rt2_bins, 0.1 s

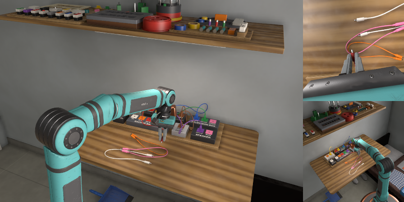R 628 -24 85, -9 -4 -100, -35 94 0, 10. Base. Camera -248 -594 864, 71 52 -48, 59 -81 1

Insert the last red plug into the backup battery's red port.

0 129 136 130 128 124 97 237 128 128 128
